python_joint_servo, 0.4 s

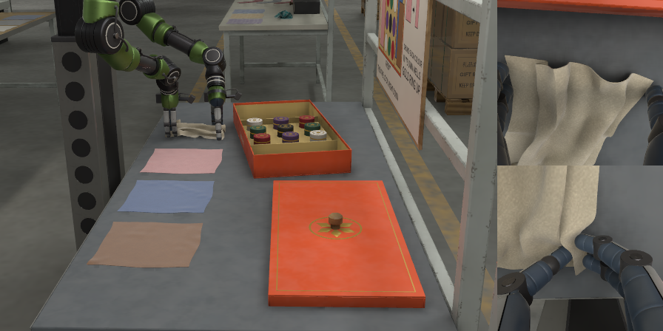R joints -70 -21 90 30 -36 133, 140 41 817, 0 1 -100, 13 -99 -1, 5, tips 0 -16 146, 12 4 147, -12 9 147. L joints -19 -21 89 43 -54 99, 290 85 814, 1 1 -100, 20 -98 0, 126, tips 0 76 145, 12 -75 146, -12 -75 146. Torso joints 820. Base. Camera 672 -2089 1480, -12 93 -34, 99 12 -2
right.servo_j([-1.224, -0.375, 1.575, 0.531, -0.621, 2.321])
right.gripper.move(0.005)
right.move_thumb(0.000, -0.016, 0.146)
right.move_index(0.012, 0.004, 0.147)
right.move_middle(-0.012, 0.009, 0.147)
left.servo_j([-0.336, -0.364, 1.558, 0.746, -0.934, 1.727])
left.gripper.move(0.126)
left.move_thumb(0.000, 0.076, 0.145)
left.move_index(0.012, -0.075, 0.146)
left.move_middle(-0.012, -0.075, 0.146)
torso.move(0.820)
base.move(0.000, 0.000, 0.000)

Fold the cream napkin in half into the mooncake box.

right.servo_j([-1.223, -0.373, 1.566, 0.528, -0.624, 2.322])
right.gripper.move(0.000)
right.move_thumb(0.000, -0.007, 0.145)
right.move_index(0.012, 0.000, 0.146)
right.move_middle(-0.012, 0.002, 0.146)
left.servo_j([-0.336, -0.363, 1.552, 0.744, -0.933, 1.726])
left.gripper.move(0.116)
left.move_thumb(0.000, 0.069, 0.147)
left.move_index(0.012, -0.069, 0.148)
left.move_middle(-0.012, -0.070, 0.148)
